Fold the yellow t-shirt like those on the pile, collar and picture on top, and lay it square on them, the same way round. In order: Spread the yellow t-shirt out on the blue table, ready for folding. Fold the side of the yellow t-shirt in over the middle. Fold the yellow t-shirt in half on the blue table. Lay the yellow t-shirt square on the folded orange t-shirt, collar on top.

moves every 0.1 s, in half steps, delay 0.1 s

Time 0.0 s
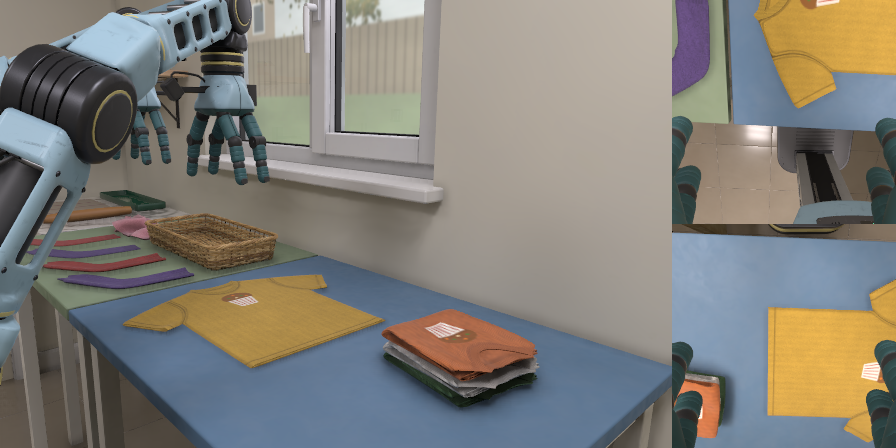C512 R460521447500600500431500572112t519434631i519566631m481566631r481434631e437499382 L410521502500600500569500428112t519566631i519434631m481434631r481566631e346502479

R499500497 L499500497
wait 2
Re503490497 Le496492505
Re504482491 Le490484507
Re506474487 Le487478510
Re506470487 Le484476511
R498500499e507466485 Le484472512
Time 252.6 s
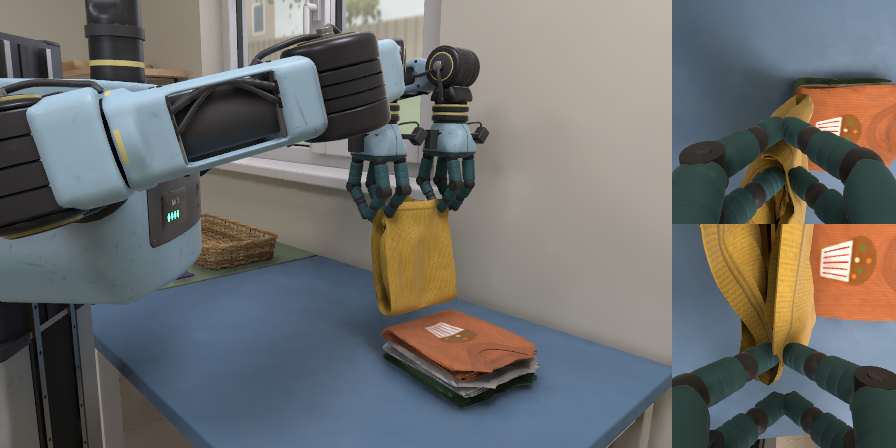C512 R516538456500600500556500417000t518490629i519506629m481505628r481495628e499495382 L547538477500600500557500418000t519504632i519494632m481493630r481509630e487497524

R491510505500498500500 L492510508
R492512503 L493510506
R494512504 L494512504
R495514502 L495514502
R496516500 L495516502
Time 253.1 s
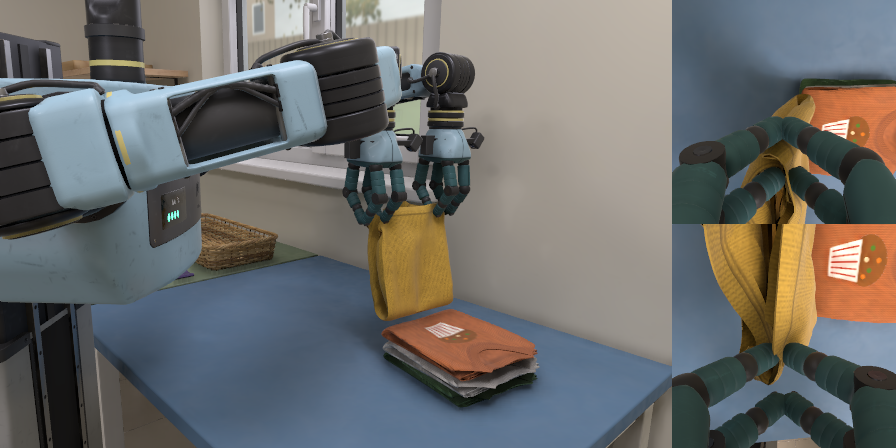C512 R515541458500600500557500418000t518490629i519506629m481505628r481495628e499496384 L546541479500600500557500418000t519504632i519494632m481493630r481509630e486499525

R496514498 L496514500
R496512498 L496512498
R501510494502500501500 L501508494502500501500
R502508490 L503506488
R507506484504500502500 L507506484504500502500
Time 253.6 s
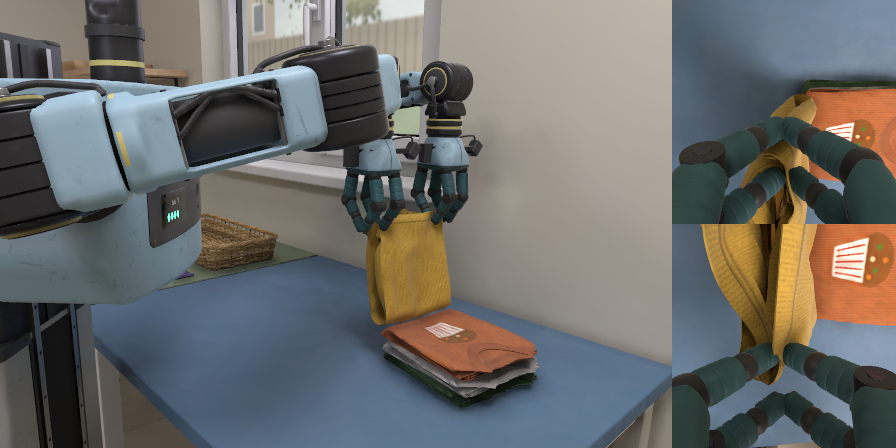C512 R515544458500600500557500418000t518490629i519506629m481505628r481495628e500497383 L546544479499600500557500418000t519504632i519494632m481493630r481509630e486499525

R510504478504500502500 L512504479504500502500
R513504475504500502500 L512504477504500502500
R513506475504500502500 L513504475504500502500
R513508475505500502500 L513506475504500502500
R513508475 L513508475505500502500
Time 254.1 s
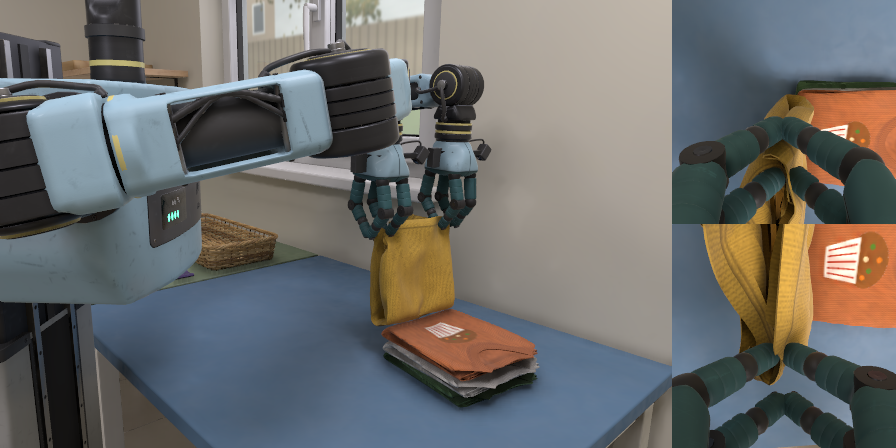C512 R518545454498600503557503418000t518490629i519506629m481505628r481495628e502499377 L548545475498600502557503418000t519504632i519494632m481493630r481509630e491499521

R514510473505500504500 L514510473
R515510472 L515512472505500502500
R516512470505500504500 L515512472505500502500
R518514471505500502500 L516514470505500502500
R518514471505500502500 L516514470505500502500
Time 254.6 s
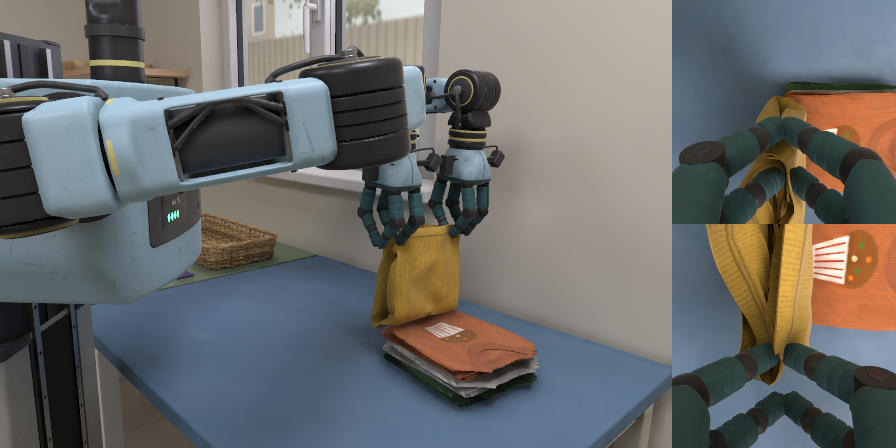C512 R521548448496600506557507418000t518490629i519506629m481505628r481495628e504501370 L552548469495600506557508418000t519504632i519494632m481493630r481509630e496499514

R518514471505502502500 L518514471505500502500
R518516471505502504500 L517514472
R515516472505500504500 L515516472504500502500
R515516472 L514516473504500502500
R514518473504500502500 L514518473505500502500
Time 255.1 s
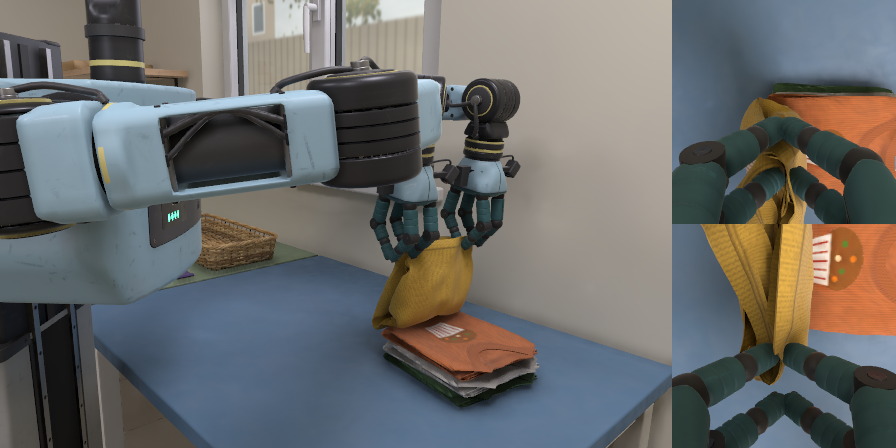C512 R525551443493599509556511418000t518490629i519506629m481505628r481495628e505503365 L556551464493599509557511418000t519504632i519494632m481493630r481509630e500500508

R514520473504500502500 L514518473
R513520475505500502500 L513520475504500502500
R513520475 L513520475504500502500
R513520475504500502500 L513520475504502502500
R512522477503500503500 L513520475504502502500
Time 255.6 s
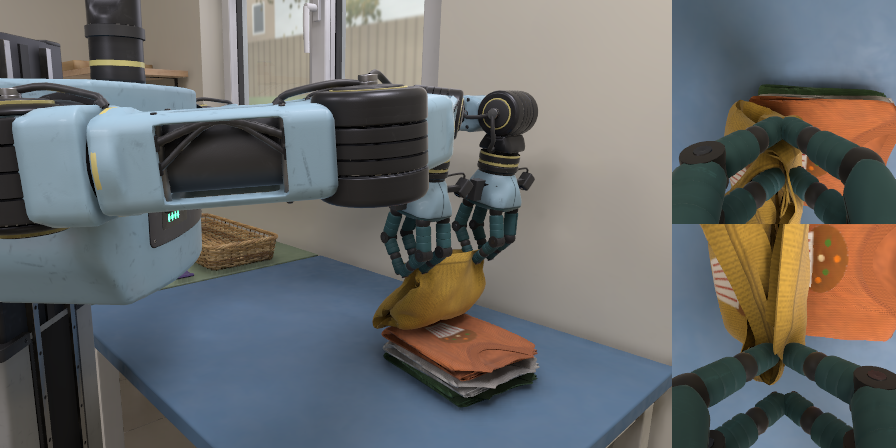C512 R528555438492599512556515418000t518490629i519506629m481505628r481495628e506506359 L559555459491599512556515419000t519504632i519494632m481493630r481509630e504501501

R512522477503500503500 L512520477504500502500
R512520477504500502500 L512520479504500502500
R510520478504500502500 L511520481504500502500
R509518480504500502500 L509520480504500502500
R508518482504500502500 L508518482504500502500
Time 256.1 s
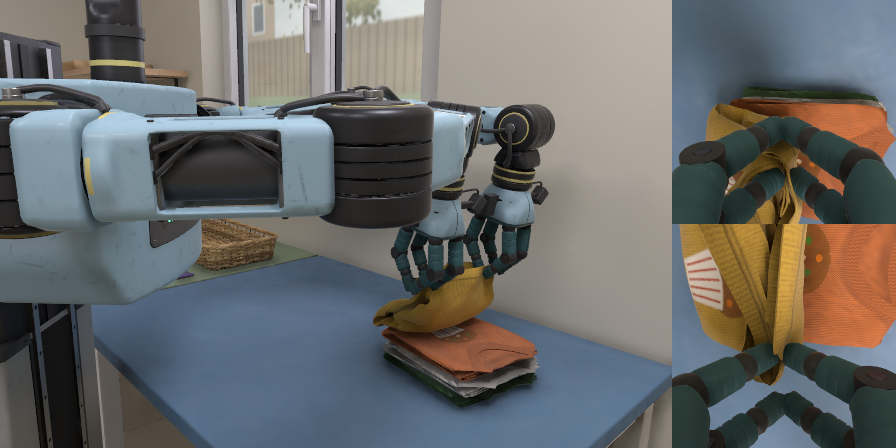C512 R532560433490598515556518419000t518490629i519506628m481505628r481495628e506510355 L562560455489598515556518419000t519504632i519494632m481493630r481509630e507503494

R510518483504500502500 L508518482
R510518483 L509516484502500501500
R510516483504500502500 L509516484502500501500
R507514484 L507514485504500502500
R507514485 L507514485
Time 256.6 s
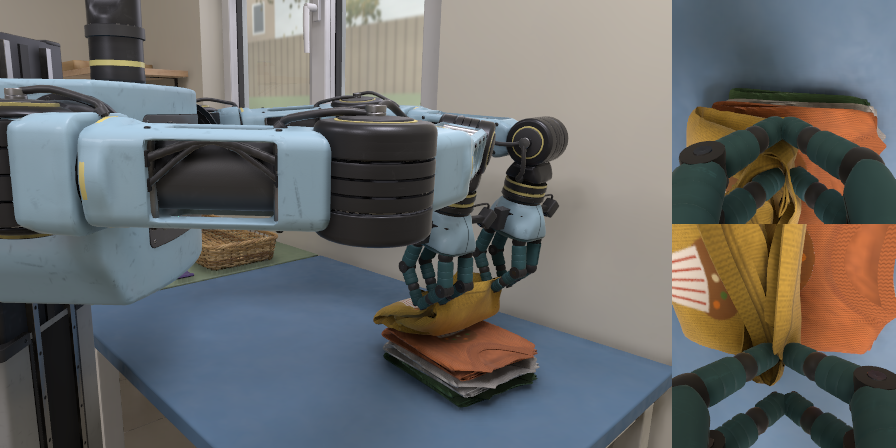C512 R534564430488598517556521419000t518490629i519506628m481505628r481495628e506512352 L565564451488598517556521419000t519504632i519494632m481493630r481509630e509506487

R506514487502500501500 L506514487
R506514487 L506512487502500501500
R506512487502500501500 L505512489
R506512487502500501500 L503512488502500501500
R505510489 L503512488
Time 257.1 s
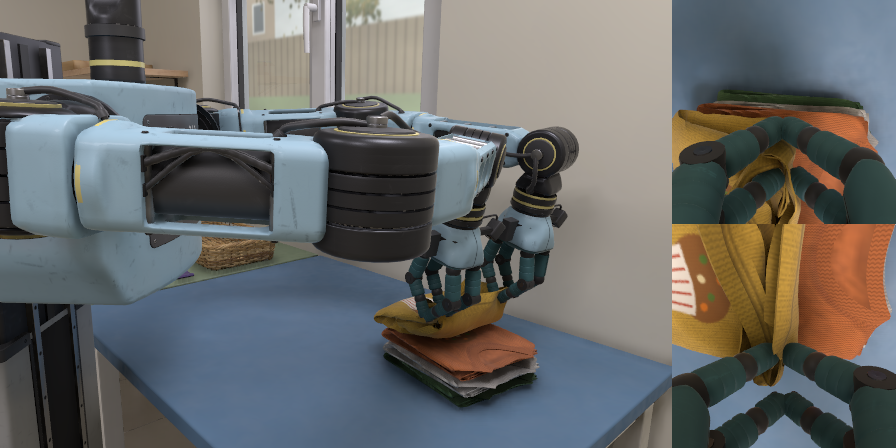C512 R536567427487597518555522420000t518490629i519506628m481505628r481495628e506514350 L567567448487597519555523420000t519504632i519494632m481493630r481509630e510508481

R504510491502500501500 L502510490502500501500
R503510493502500501500 L503508493
R501506494
L499502497
hold
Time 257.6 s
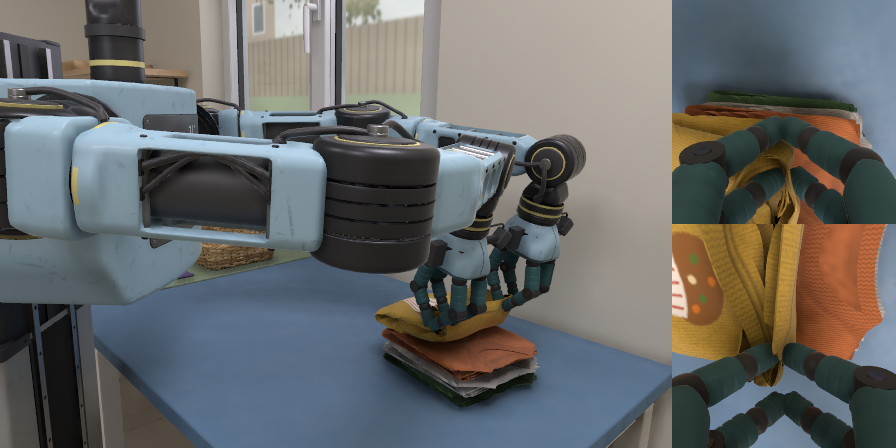C512 R537570425487597520555524420000t518490629i519506628m481505628r481495628e506516348 L568569447486597519555524420000t519504632i519494632m481493630r481509630e510509476

hold
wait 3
L495498502
hold
hold
hold
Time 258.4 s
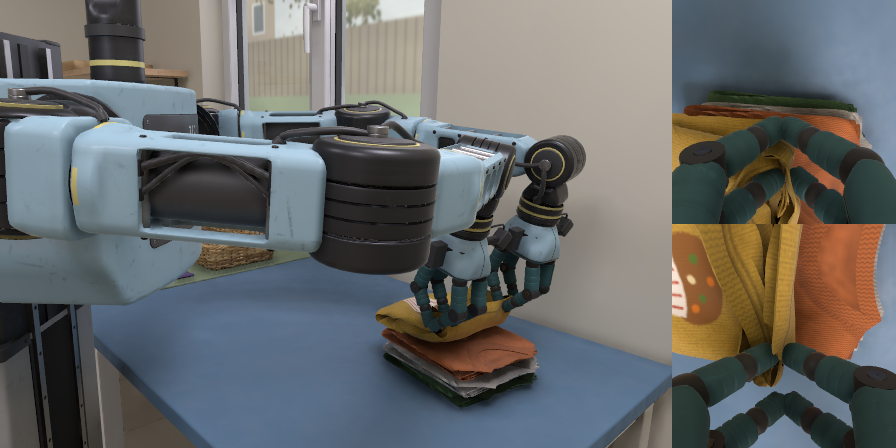C512 R537570425487597520555524420000t518490629i519506628m481505628r481495628e506516348 L568570447486597520555524420000t519504632i519494632m481493630r481509630e510509477

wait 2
R499500497 L498500499
L499500497
R500500496500502500500 L501500494501502498500
R501500494 L501500492
R501500492 L501500492
R503500493500502500500 L501500492500502500500
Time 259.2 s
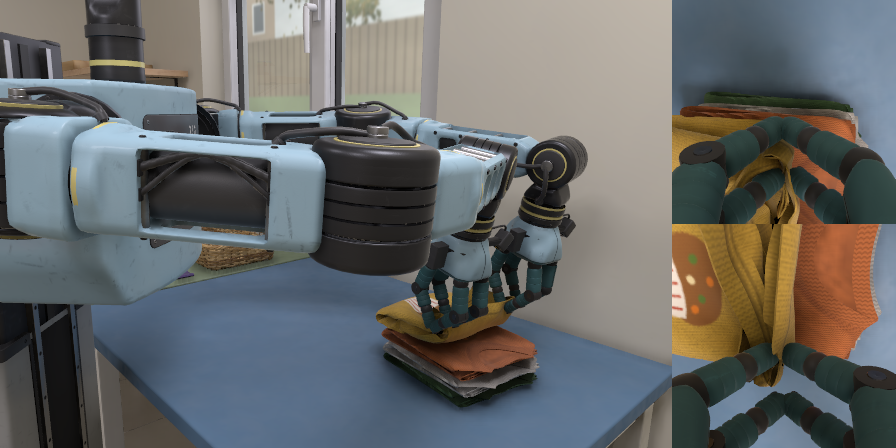C512 R537570424487597520554524420000t518490629i519506628m481505628r481495628e506516347 L568570445487597520555524420000t519504632i519494632m481493630r481509630e510510475

R503500493 L501500492
R502500495 L501500492
R501500494500502500500 L501500494500502500500
R500500496 L500498496
L498498495
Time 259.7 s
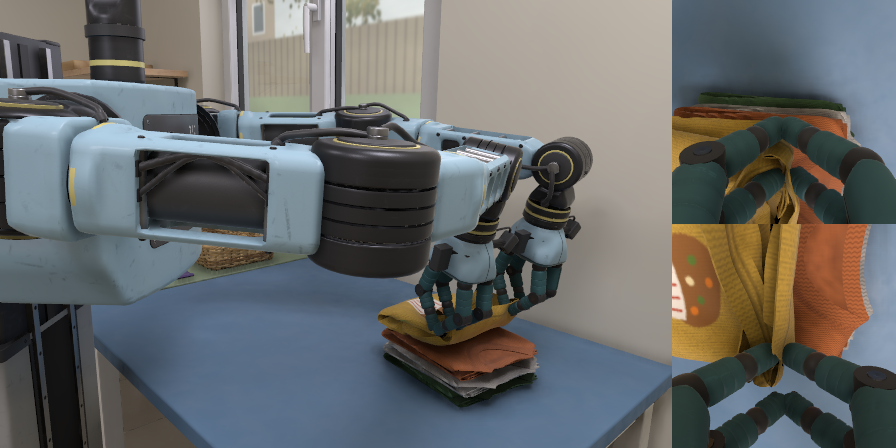C512 R538570423487597520553524419000t518490629i519506628m481505628r481495628e506516347 L569570444487597520553524419000t519504632i519494632m481493630r481509630e510510471

hold
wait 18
Rt500517491i500476485m500477485r500523485 Lt500478487i500533477m500527483r500472483
Rt500508496i500488493m500489493r500511493 Lt500491493i500519487m500515491r500484491
Rt500494501i500507501m500508501r500492501 Lt500510498i500495496m500495499r500504499
Rt500486502i500518503m500519503r500481503 Lt500517499i500481499m500483501r500515501
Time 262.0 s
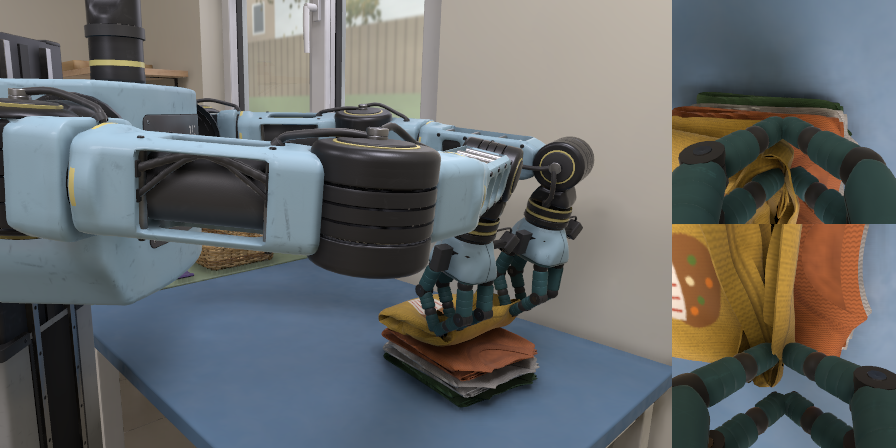C512 R538570423487597520553524419001t518489629i519507628m481506628r481494628e506516347 L570570443487597520553524419000t519506631i519495631m481492630r481510630e510510471

Rt500484502i500521503m500519503r500481503 Lm500481501r500517501
Rt500489501i500516502 Lt500514502m500483502r500515502
Ri500507501 Lt500508501m500493501r500507501
Rt501500500i500502500 Lr500502500
Rt500501500
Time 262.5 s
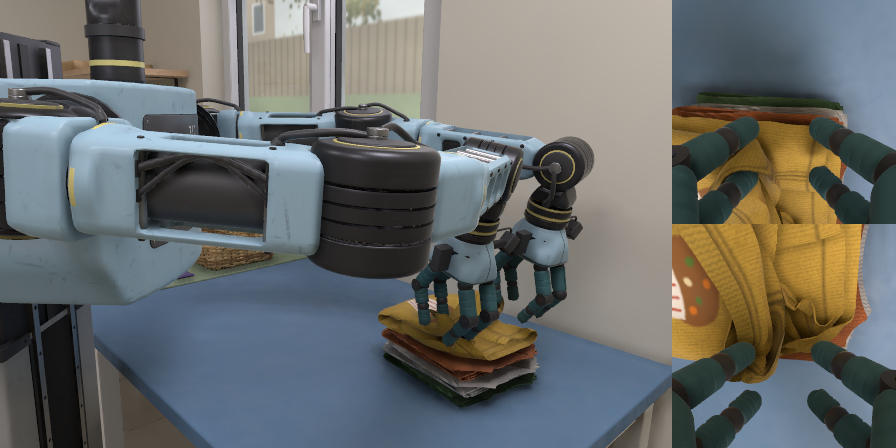C512 R538570423487597520553524419035t518474631i519525631m481524631r481476631e506516347 L570570443487597520553524419032t519524631i519476631m481474631r481526631e510510471

Li500499500
R498498499
L497498501
hold
R498498499
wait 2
R498498499 L496498498
R499498497498500499500 L497498497498500499500
R501498494497500497500 L500498496497500497500
R503496493495500496500 L501496494495500496500
R504496491494500495500 L501496492494500495500
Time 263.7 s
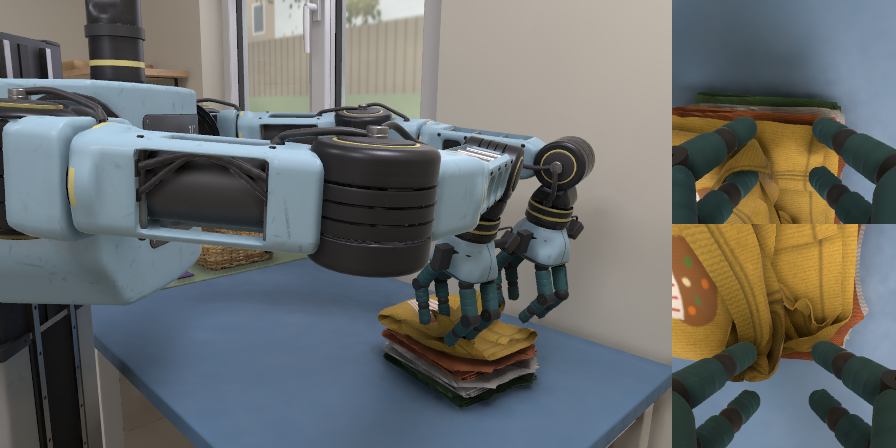C512 R539570422488597519553523419034t518475631i519525631m481525631r481475631e506515346 L570570443488597519554523419034t519525631i519475631m481475631r481525631e510510471

R504496491494500495500 L501494492494500495500
R504496491492500494500 L504494491492500494500
R505494489492500494500 L504494491492500494500
R505492489490500493500 L502492490490500493500
R505490489490500493500 L502490490490500493500
